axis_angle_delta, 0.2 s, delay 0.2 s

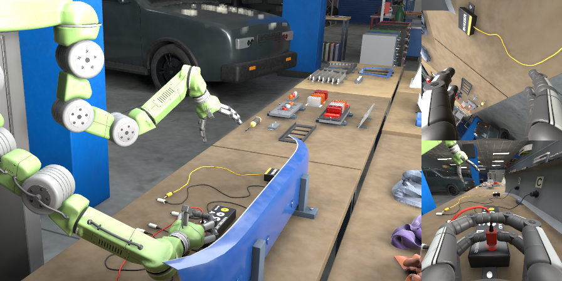R 515 149 70, 1 100 -5, 100 -1 -1, 0, tips 19 -6 129, 18 3 129, -18 14 129, -18 -15 130. L 350 664 178, 29 50 -82, -80 -35 -49, 126, tips 18 74 147, 18 -74 147, -18 -74 147, -18 74 147. Base. Camera 1010 -989 705, -37 88 -31, 92 40 2

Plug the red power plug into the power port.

right position: -0.1 0.0 -1.4; rotation: -0.80 0.53 0.28 0.2; thumb: 0.0 2.1 -1.7; index: 0.0 -3.0 -2.9; middle: 0.0 -3.3 -2.8; ring: 0.0 3.3 -2.9
left position: 0.0 0.0 0.0
base: 0.0 0.0 0.0
